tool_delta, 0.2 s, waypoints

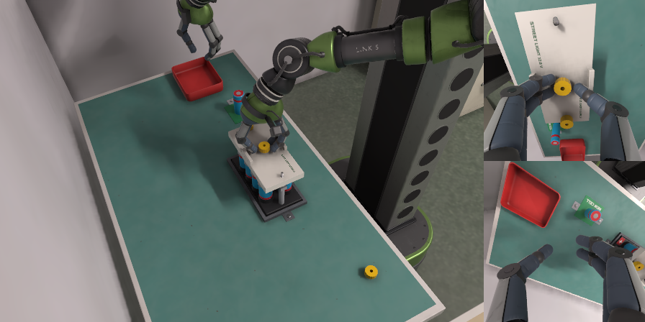R -144 653 932, 0 100 0, 87 0 -49, 35, tips 0 -26 145, 12 26 146, -12 26 146. L 6 722 653, 0 100 0, -96 0 -26, 28, tips 0 23 145, 12 -22 147, -12 -22 146. Base. Camera 1557, -4 76 64, 100 6 0

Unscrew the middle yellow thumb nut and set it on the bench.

R500500500500500500501t500500500i500500500m500500500 L500500500500500500499t500498500i500502500m500501500 B500500500
